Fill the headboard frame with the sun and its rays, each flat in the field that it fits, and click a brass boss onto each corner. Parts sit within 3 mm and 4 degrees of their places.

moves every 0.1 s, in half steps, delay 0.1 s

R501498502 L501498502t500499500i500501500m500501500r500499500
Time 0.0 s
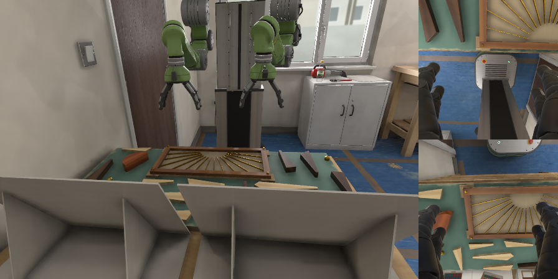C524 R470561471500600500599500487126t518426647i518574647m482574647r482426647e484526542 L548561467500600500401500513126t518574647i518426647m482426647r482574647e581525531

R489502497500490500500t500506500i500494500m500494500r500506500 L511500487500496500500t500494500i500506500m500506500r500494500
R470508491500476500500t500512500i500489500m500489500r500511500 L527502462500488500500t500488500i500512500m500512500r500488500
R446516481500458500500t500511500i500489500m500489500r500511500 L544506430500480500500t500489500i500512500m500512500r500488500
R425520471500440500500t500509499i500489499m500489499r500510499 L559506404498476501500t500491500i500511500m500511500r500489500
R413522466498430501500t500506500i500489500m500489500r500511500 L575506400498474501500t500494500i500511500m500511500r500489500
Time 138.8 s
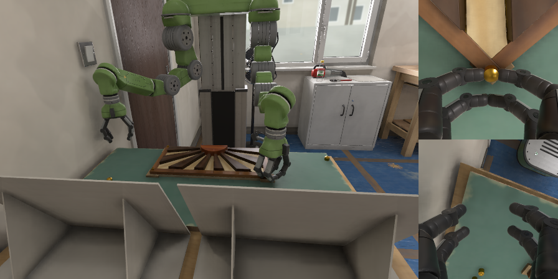C524 R403593474501600500597499524057t518463646i518537647m482536646r482463647e448552533 L548608411500600500580500561012t518517630i518489630m482494628r482506628e556557487

L502494504t500502500i500498500m500498500r500502500
L502486504t500502500i500498500m500497500r500503500
L503474505t500505500i500493500m500492501r500508501
L504468507t500505500i500492500m500489501r500511501
L503476505t500502500i500494500m500490502r500510502
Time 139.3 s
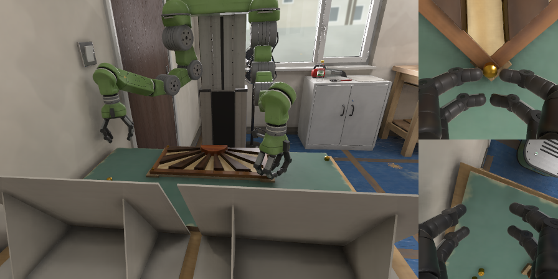C524 R403593474501600500597499524057t518463646i518537647m482536646r482463647e448552533 L548604411500600500580500561022t518522630i518483631m482488629r482512629e556557487

L502490504t500499500
Lt500498500
Lm500498500
Lt500499500r500501500
Lm500499500
Lt500494500i500505500m500505500r500495500
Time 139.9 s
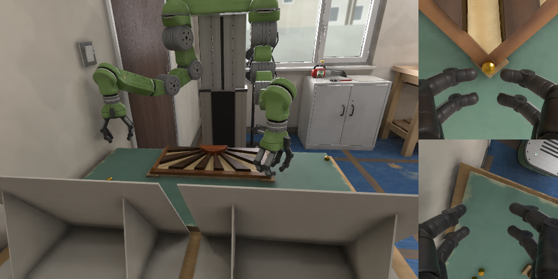C524 R403593474501600500597499524057t518463646i518537647m482536646r482463647e448552533 L548603411500600500580500561026t518521630i518479631m482479630r482520630e556555487

Lm500505500r500495500
L501502502i500505500m500505500
L501506502t500497500i500505500m500505500r500495500
L501510502i500505500m500505500r500495500
L501514502t500497500i500505500m500505500r500495500
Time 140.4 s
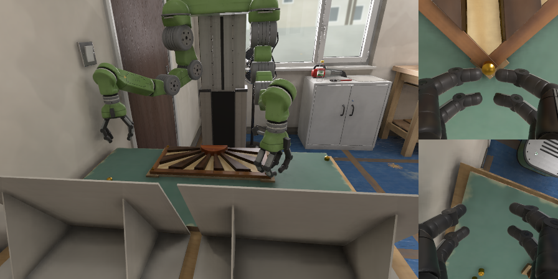C524 R403593474501600500597499524057t518463646i518537647m482536646r482463647e448552533 L548603412500600500580500561014t518515631i518485631m482486630r482514630e556556487

L501516502t500497500
L502518504t500496500i500501500
L502520504t500499499i500505498m500503498r500497498
Lt500498499i500506498m500504498r500496498
hold
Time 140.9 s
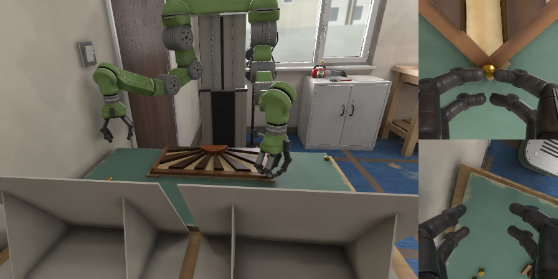C524 R403593475501600500597500524057t518463646i518537647m482536646r482463647e448552533 L548605411500600500580500561011t518514629i518487629m482491630r482509630e556557487

Lr500498499
hold
L503494505t500499500i500503500
L503458505t500499500i500501500m500499500r500501500
L515438510500496500500t500502500i500499499
L536446524498488501500t500506501i500493501m500491501r500509501
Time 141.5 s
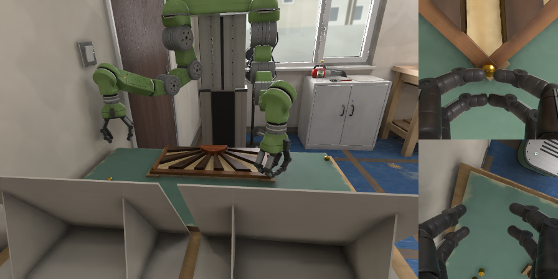C524 R403594474501600500597499524057t518463646i518537647m482536646r482463647e448552532 L548603411500600500580500561008t518513629i518489629m482493629r482507629e556556487

L564474542500482500500t500512501i500487501m500485501r500515501
L591490557500476500500t500514502i500486501m500482501r500518501
L604498564502472499500t500509502m500487501r500513501
L609500566502470499500
L609500566502470499500
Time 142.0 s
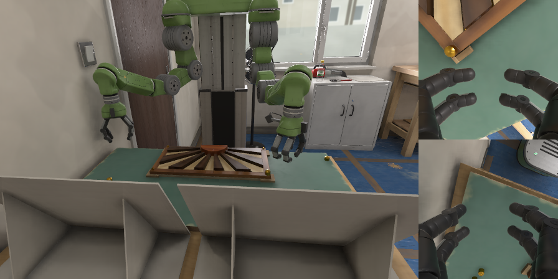C524 R403593474501600500597499524057t518463646i518537647m482536646r482463647e448552533 L565596422500600499568501573037t518528631i518475630m482475630r482525630e563556496

L610500567502470499500t500499499
L608500568502470499500
L608500568502472499500
L598506563502474499500
L580518550502480499500
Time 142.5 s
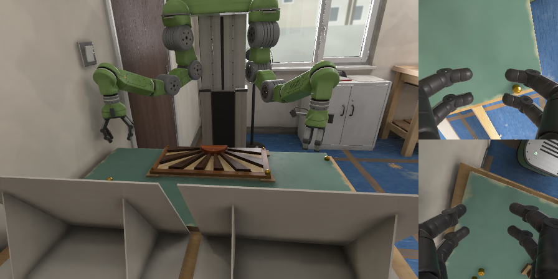C524 R403593474501600500597499524057t518463646i518537647m482536646r482463647e448552533 L592596439500600499548501588039t518527631i518473630m482473630r482527630e571559509

L554538532502486499500
L525564516
L507562505
L499534503
hold
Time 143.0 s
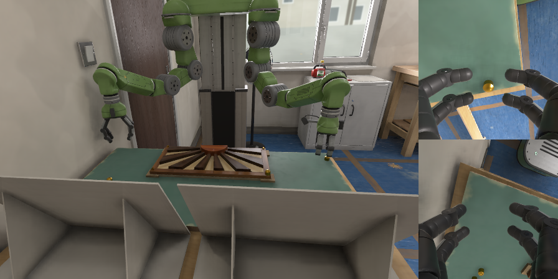C524 R403593474501600500597500524057t518463646i518537647m482536646r482463647e448552532 L604607446499600500538500592039t518527631i518473630m482473630r482527630e573566513

hold
L501498502
hold
Le503508496
hold
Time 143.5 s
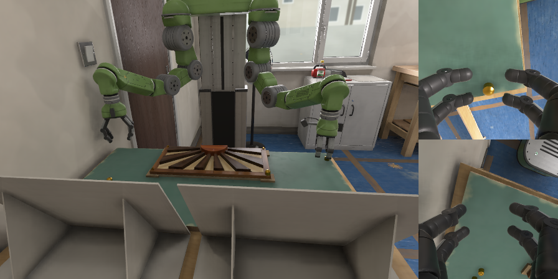C524 R403593474500600500597500524057t518463646i518537647m482536646r482463647e448552533 L604608446500600500538500592039t518527631i518473630m482473630r482527630e573566513

L499510503t500494500i500505500m500505500r500495500
L502530504t500488500i500511500m500511500r500489500
L503536505t500489500i500511500m500512500r500488500
L502520504t500492500i500512500m500512500r500488500
Lt500495500i500505500m500505500r500495500
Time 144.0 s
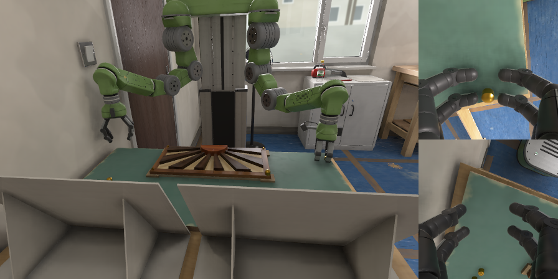C524 R403593474501600500597500524057t518463646i518537647m482536646r482463647e448552532 L604613446500600500538500592020t518517631i518481630m482481631r482519630e573570514

L499500503t500495500i500505500m500500501r500500501
L499500503t500505499i500501499m500503498r500497498
Lt500504498i500506497m500508496r500492496
Lt500500496i500509494m500513493r500487493
Lt500496497i500509495m500513493
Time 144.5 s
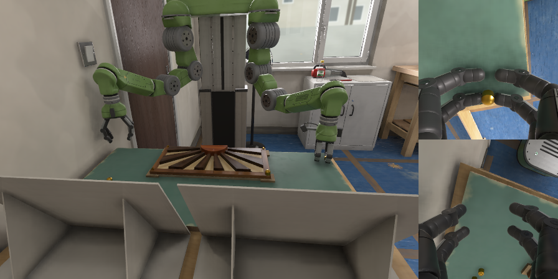C524 R403593474501600500597500524057t518463646i518537647m482536646r482463647e448552532 L604613446500600500538500592012t518516630i518489629m482485630r482515630e573570514

L501478502
L501440502t500499500i500502500
L490424499500510500500
L470440491500530500500
L447468483500554500500
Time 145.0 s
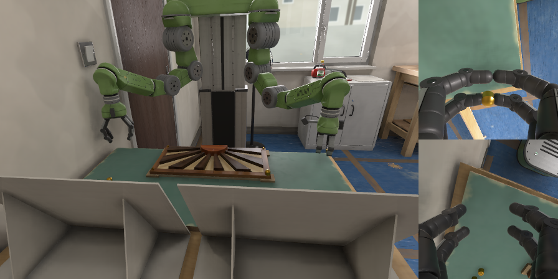C524 R403593474500600500597500524057t518463646i518537647m482536646r482463647e448552532 L604604446500600500540500592000t518513627i518497625m482486630r482514630e573566513

L427486474500574500500
L415496469500586500500
L410500469500590500500
L416498492500588500500
L424498528501584502500
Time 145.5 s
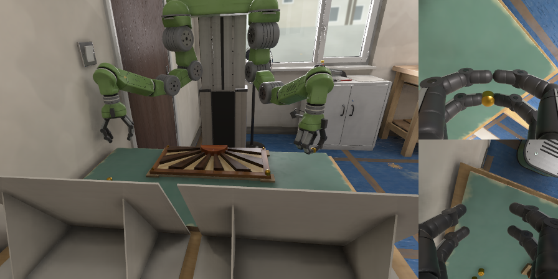C524 R403593474500600500597500524057t518463646i518537647m482536646r482463647e448552532 L586600439501600500587499550000t518513627i518497625m482486630r482514630e568561511

L432498560498582501500
L436498571498582501500
L436500571501582502500
L435500570503584501500
L443506563501578502500
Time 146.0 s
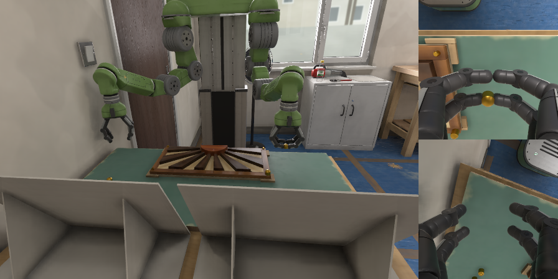C524 R403593474501600500597500524057t518463646i518537647m482536646r482463647e448552532 L567600452500600499597499477000t518513627i518497625m482486630r482514630e562560525

L453514551501564502500
L469514535501542502500
L486508517501520502500
L498502505
hold
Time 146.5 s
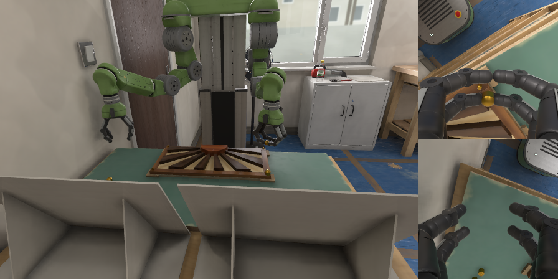C524 R403593474501600500597499524057t518463646i518537647m482536646r482463647e448552532 L557602462500600500576500435000t518513627i518497625m482486630r482514630e561559537

hold
hold
L493510508
L487520514
L487520514
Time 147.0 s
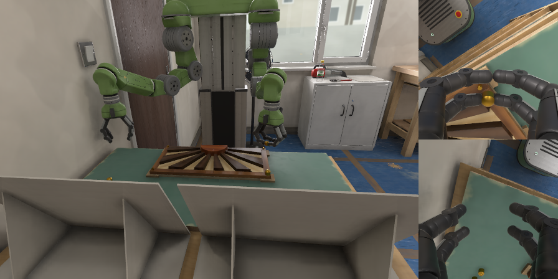C524 R403593474501600500597499524057t518463646i518537647m482536646r482463647e448552532 L556603463499600500576500435000t518513627i518497625m482486630r482514630e561560537

L493512508
hold
L499500503
hold
hold
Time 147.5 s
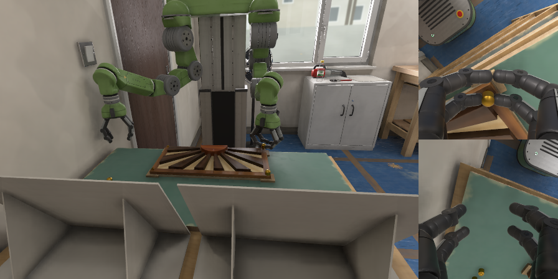C524 R403593474501600500597499524057t518463646i518537647m482536646r482463647e448552532 L554606464499600500576500435000t518513627i518497625m482486630r482514630e561562539

L501502502
L501504502
L501504502
L501504502
L501504502
L501504502
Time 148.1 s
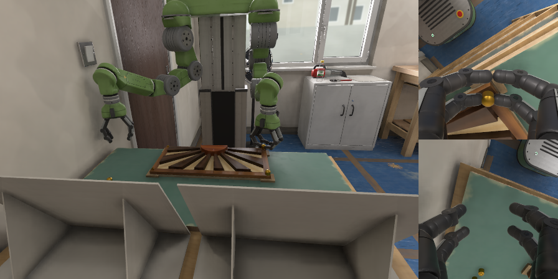C524 R403593474501600500597499524057t518463646i518537647m482536646r482463647e448552532 L554607464500600500576500435000t518513627i518497625m482486630r482514630e561562539

L501504502
hold
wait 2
Lt500501500i500498500m500510495r500490495
L501500502t500504502i500492503m500503498r500497498
Lt500507503i500485505m500495500r500504500
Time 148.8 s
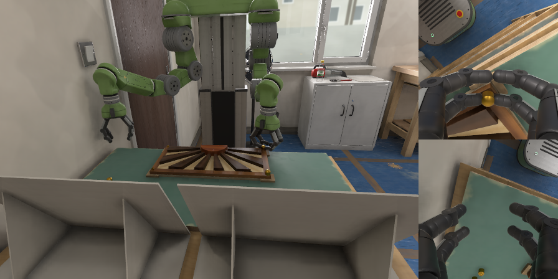C524 R403593474501600500597499524057t518463646i518537647m482536646r482463647e448552532 L554608464499600500576500435000t518513627i518497625m482486630r482514630e561563539

Lt500507503i500484505m500493501r500507501
L501494502m500493501r500507501
L501486502
L501474502i500498500m500498500r500502500
L501468502
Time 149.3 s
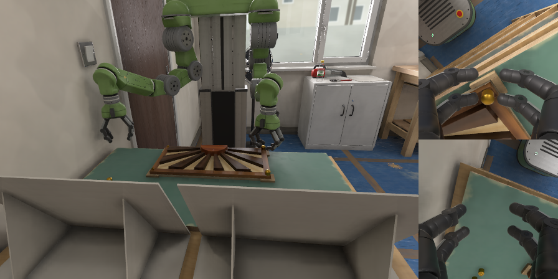C524 R403593474501600500597499524057t518463646i518537647m482536646r482463647e448552532 L554607464499600500576500435025t518521631i518480631m482479630r482521631e561562539

L501476502
hold
hold
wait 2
Lt500496500i500503500m500503500r500497500
L503500501t500494500i500505500m500505500r500495500
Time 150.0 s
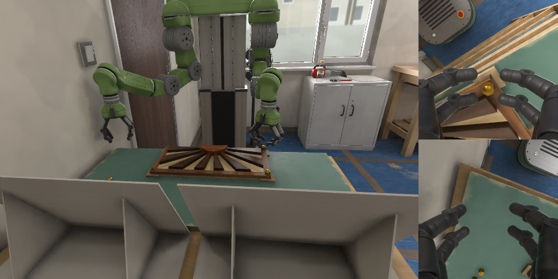C524 R403593474501600500597499524057t518463646i518537647m482536646r482463647e448552532 L554602464499600500576500435026t518521631i518479631m482479630r482521631e561560539

L503504501i500505500
L501508502t500497500i500505500m500505500r500495500
L501512502t500498500i500505500m500505500r500495500
L500516500t500498500i500505500m500505500r500495500
L501518502t500497500i500504500m500505500r500495500
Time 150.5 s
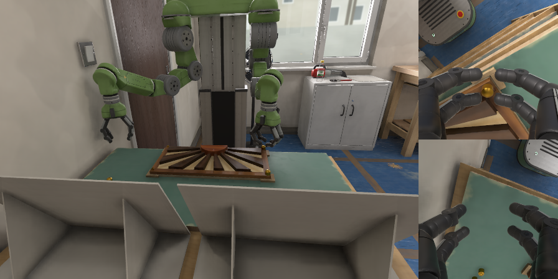C524 R403593474501600500597499524057t518463646i518537647m482536646r482463647e448552532 L554604464500600500576500435014t518515631i518485631m482484630r482516631e561561539

L501518502t500496500i500503500m500500501r500499500
Lt500501500i500501500m500501500
Lt500499498i500504497m500505499r500494497
Li500504497
hold
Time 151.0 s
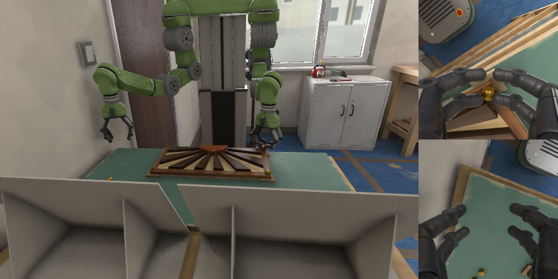C524 R403593475501600500597499524057t518463646i518537647m482536646r482463647e448552532 L554606464499600499576500435007t518513630i518490630m482486628r482515630e561562539

hold
R504498500t500502500i500498500m500498500r500502500
R508500498t500505500i500495500m500495500r500505500
R506500499
Rt500505500i500495500m500495500r500505500
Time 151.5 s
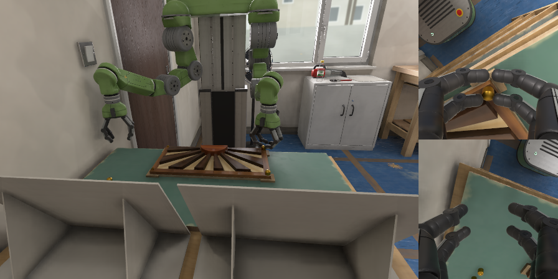C524 R403593474501600500597500524052t518466647i518534647m482534647r482466647e448552532 L554606464499600499576500435002t518511629i518493628m482486628r482514630e561562539

Rt500505500i500494500m500495500r500505500
Rt500502500i500497500m500498500r500502500
Rt500507499i500489498m500490498r500510498
Rt500502499i500497499m500497499r500503499
R504498498t500508498i500489497m500489497r500511497
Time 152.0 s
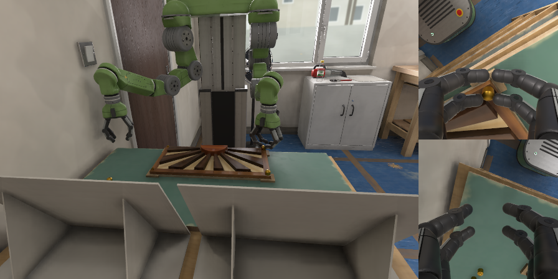C524 R403593474501600500597499524036t518473646i518525646m482526646r482474646e448552533 L554606464499600499576500435002t518511629i518493628m482486628r482514630e561562539

Rt500498501i500503501m500503501r500497501
Ri500504501
hold
hold
hold
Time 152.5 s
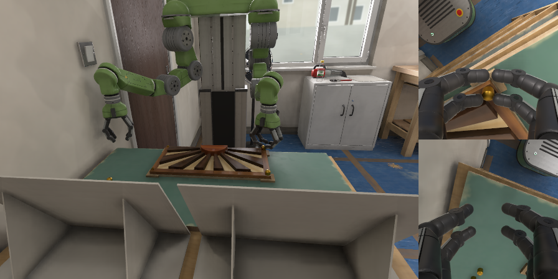C524 R404593474501600500597499524038t518472647i518527646m482527646r482473646e448552532 L554606464499600499576500435002t518511629i518493628m482486628r482514630e561562539

Rt500499500i500502500m500501500
Rt500491503i500510503m500509503r500491503
Rt500475504i500525504m500522504r500475504
Rt500464502i500534502m500537502r500466502
Rt500467498i500533498m500536498r500467498
Rt500478496i500525496m500526496r500475496
Rt500490497
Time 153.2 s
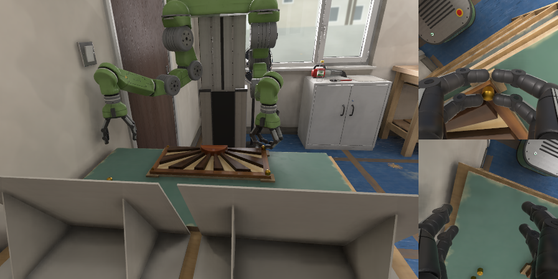C524 R404593474501600500597499524107t518437650i518560650m482561650r482440650e448552533 L554606464499600499576500435002t518511629i518493628m482486628r482514630e561562539

Rt500495498
hold
hold
R504502477501510502500t500503500i500499500m500499500r500501500 L501472502
R504504452501520502500t500511500i500493500m500493500r500507500 L499438498t500504501i500495502m500501502r500498499
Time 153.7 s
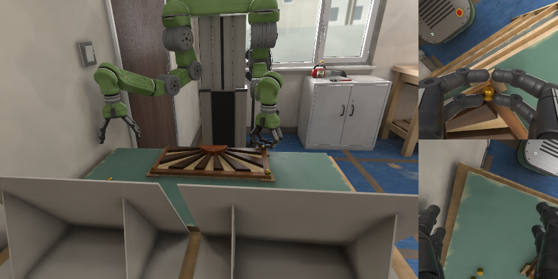C524 R404593474501600500597499524126t518426647i518574647m482574647r482426647e448552533 L554606464499600499576500435002t518511629i518493628m482486628r482514630e561562539

R505504426500528500500t500512500i500489500m500489500r500511500 L486438474501504497500t500514505i500484506m500488505r500510503
R505506413498532501500t500510499i500489499m500489499r500511499 L468464449502506499500t500522506i500474507m500477506r500523506
R507508405498534501500t500507500i500490499m500490499r500510499 L449486419502510499500t500519505i500476505m500478505r500522505
R508508402498532501500t500506500i500489500m500489500r500510500 L447494404500508500500
R508504402498532501500t500505500i500488500m500488500r500512500 L495498425498494501500
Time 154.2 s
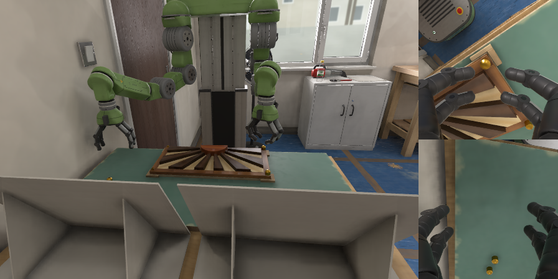C524 R405595456500600501600500501103t518440646i518560647m482560647r482440647e443553519 L548596455500600501573500432044t518531635i518472635m482471634r482529635e559556527

R508500402498532501500t500505500i500488500m500488500r500512500 L558498464498476501500
R510496406496530500500t500506500i500488497m500489497r500511498e485472426 L608500498498462501500e524496507
R511494407496528500500t500507500i500488491m500488491r500512491 L630498513498456501500
R508494407496526502500t500508500i500487486m500487486r500512487 L638500518497454499500
R507500405496524502500t500509497i500489487m500488487r500512487 L637502516499454498500
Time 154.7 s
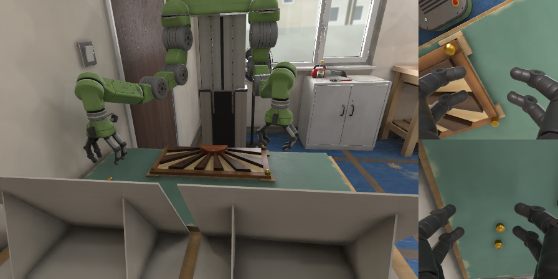C524 R407596431501600501597500474075t518450647i518541643m482541643r482458644e438547499 L563595445500600500586501449054t518535636i518465635m482465635r482535635e562554519

R507510417496518502500t500509493i500491492m500491492r500510492 L637500514499454498500
R505526438496510500500t500509490i500497497m500497497r500503496 L635498513502454499500
R503550469t500512487i500497499m500498499r500502498 L614490513502462499500
R501566490t500511491r500501500 L586482512501472497500
R502550504t500505500i500495498m500495498r500506498 L549484510498484496500
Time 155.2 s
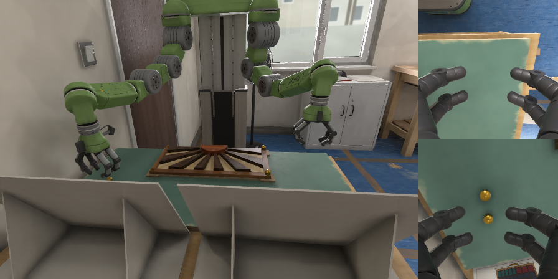C524 R408601412500600501592500462047t518465636i518529631m482529631r482471631e436539484 L596595449499600500599501485054t518535636i518465635m482465635r482535635e570554518

R499520503t500494505i500499500m500499500r500501500
R499504503498500501500t500498499
Rt500502495i500502501
Rt500505495
Rt500503498
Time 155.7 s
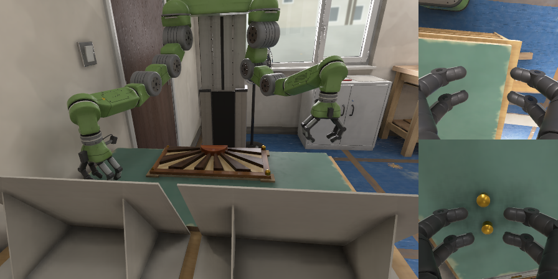C524 R408608412500600500592500462042t518469633i518527630m482527630r482473630e436541484 L602593450500600500600500492054t518535636i518465635m482465635r482535635e571553517

R500498504t500503499i500499500m500499500r500502500
R499498507t500501500i500501500m500501500r500500501 L500500500
Ri500501500r500500501
Ri500501500r500499500
hold
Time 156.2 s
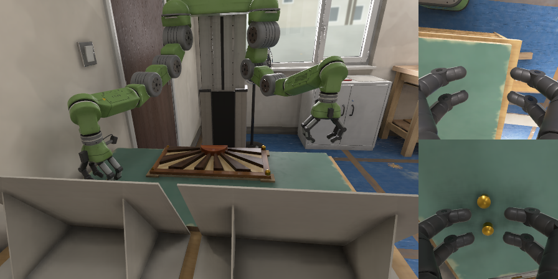C524 R408608413500600500592500462039t518473631i518528631m482528631r482473631e436542485 L602593449500600500600500492054t518535636i518465635m482465635r482535635e571554517

hold
R499518503t500506500i500494500m500494500r500506500
R499536503t500511500i500489500m500489500r500512500 L499498503
R499530503t500511500i500488500m500488500r500512500
Rt500508500i500488500m500488500r500512500
Rt500505500i500495500m500495500r500505500
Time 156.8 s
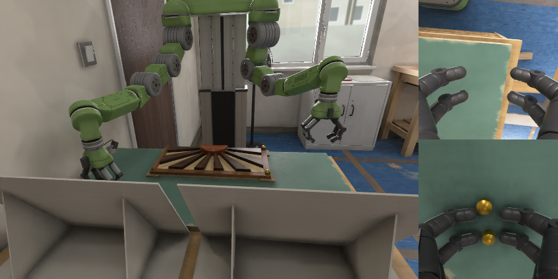C524 R408613413500600500592500462021t518482631i518519631m482519631r482482631e436542484 L602593449500600500600500492054t518535636i518465635m482465635r482535635e571554517

Rt500505500i500495500m500499500
Rt500495499i500498499m500497498r500504498
Rt500497497i500494496m500492495r500508495
Rt500500496i500490494m500487493r500513493
R502492504t500504497i500491494m500487493
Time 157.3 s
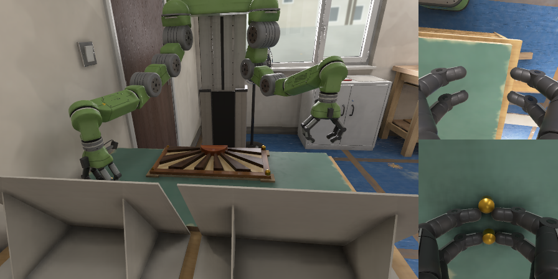C524 R408613413500600500592500462012t518483630i518511629m482515630r482486630e436542484 L602593449500600500600500492054t518535636i518465635m482465635r482535635e571554517

R502458504i500494497m500488494
R503426505i500498499
R513428525i500500501
R530454550500498500500
R548480576502490499500
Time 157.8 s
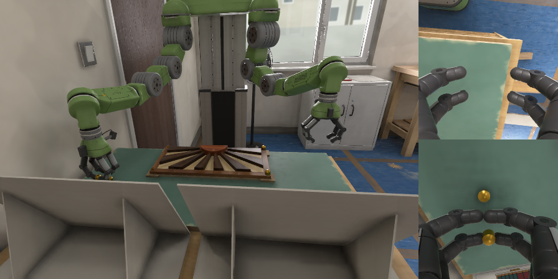C524 R408603414500600499592500462000t518487627i518503625m482514629r482487630e437543487 L602593449500600500600500492054t518535636i518465635m482465635r482535635e571553517

R558492594502482499500
R566498603502476499500
R568500607503474501500
R567500605504470500500
R566502603504464498500
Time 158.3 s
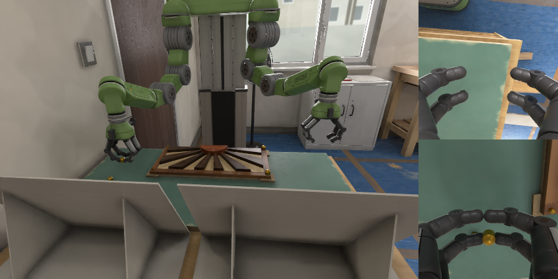C524 R423600437499600498597500476000t518487627i518503625m482514629r482487630e448557508 L602593449500600500600500492054t518535636i518465635m482465635r482535635e571553517

R566500603504456498500
R565502606504448500500
R563500607504444500500
R561502603504442498500
R553508588504450498500
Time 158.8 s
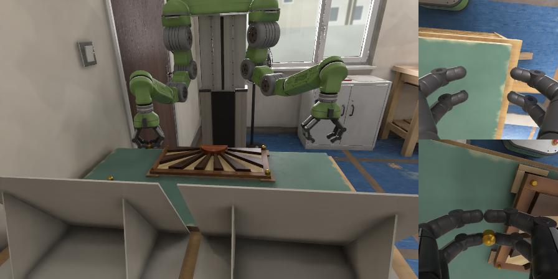C524 R439600463499600499599501516000t518487627i518503625m482514629r482487630e459561535 L602593449500600500600500492054t518535636i518465635m482465635r482535635e571553517

R538516566504460498500
R521514539502476499500
hold
hold
hold
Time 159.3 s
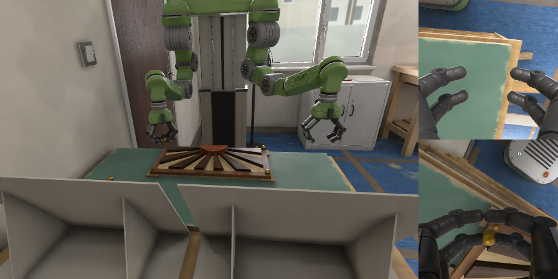C524 R447602477500600499590501543000t518487627i518503625m482514629r482487630e463562550 L602593449500600500600500492054t518535636i518465635m482465635r482535635e571554516

hold
hold
hold
R509510504
R517520507
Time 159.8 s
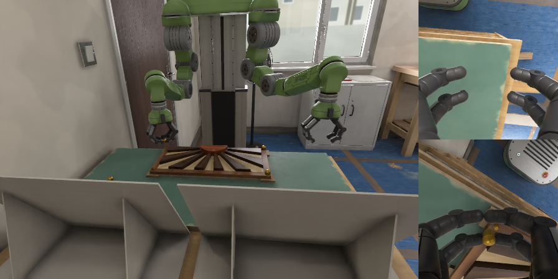C524 R447602477500600500590500543000t518487627i518503625m482514629r482487630e463562549 L602593449500600500600500492054t518535636i518465635m482465635r482535635e571554517

R517520507
R510512506
hold
hold
hold
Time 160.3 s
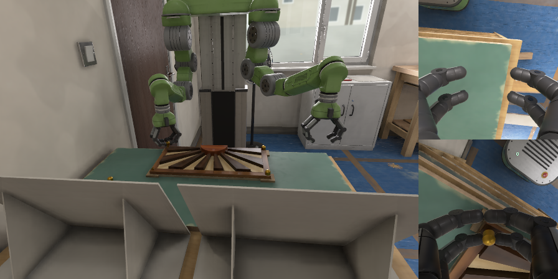C524 R450606478500600500590500543000t518487627i518503625m482514629r482487630e463564551 L602593449500600500600500492054t518535636i518465635m482465635r482535635e571554517

hold
hold
R498500501
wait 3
R500500500
R500502500
R499504503
R499504503
R499506503
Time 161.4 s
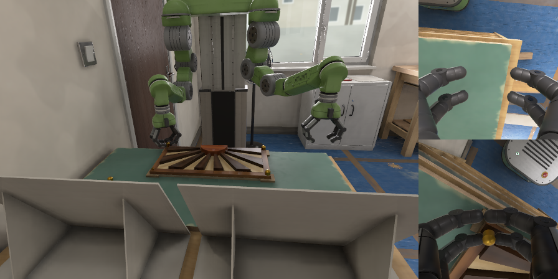C524 R450607478500600500590500543000t518487627i518503625m482514629r482487630e463564551 L602593449500600500600500492054t518535636i518465635m482465635r482535635e571554517

R499506503
hold
hold
hold
hold
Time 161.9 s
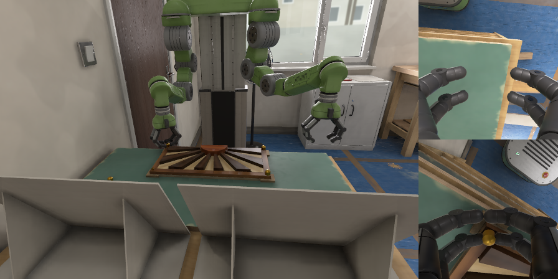C524 R450608478500600500590500543000t518487627i518503625m482514629r482487630e463565551 L602593449500600500600500492054t518535636i518465635m482465635r482535635e571554517

hold
Rt500499501i500501500m500489495r500510495
R500500500t500496502i500507503m500496498r500504498
Rt500493503i500514504m500503500r500496500
Rt500493503i500516505m500507501r500492501
R499494503i500512503m500507501r500492501
R499486503
R499474503m500502500r500498500
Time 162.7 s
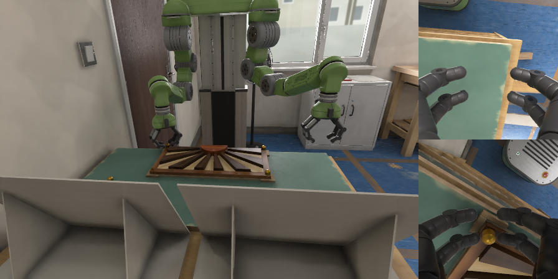C524 R450607478500600500590500543024t518479631i518519630m482521630r482480631e463565551 L602593449500600500600500492054t518535636i518465635m482465635r482535635e571554517

R500468504
R500476504m500499500
R499490503
hold
hold
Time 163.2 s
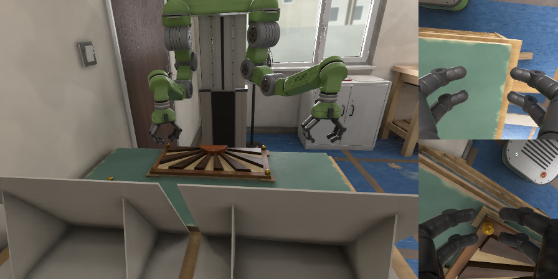C524 R450602478500600500590500543026t518479631i518521630m482521631r482478631e463562551 L602593449500600500600500492054t518535636i518465635m482465635r482535635e571554517

Rt500503500i500497500m500497500r500503500
R499502503t500505500i500495500m500495500r500505500
R499506503m500495500r500505500
R499508503t500503500i500495500m500495500r500505500
R500512500t500503500i500495500m500495500r500505500
R501516502i500495500m500495500r500505500
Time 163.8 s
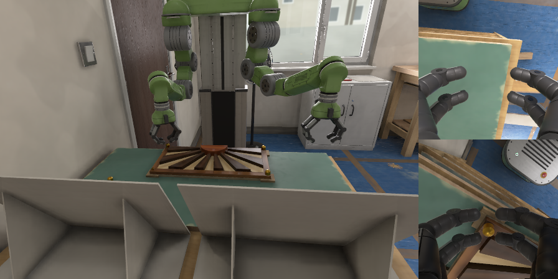C524 R450603478500600500590500543016t518484631i518516631m482516631r482484631e463563551 L602593449500600500600500492054t518535636i518465635m482465635r482535635e571554517

R499518503t500503500i500496500m500496500r500505500
R499518503t500504500i500497500m500499500r500501500
R499518503t500499500i500499500
Rt500500499i500497498m500495499r500504499
Rt500501498i500496497m500494498r500506498
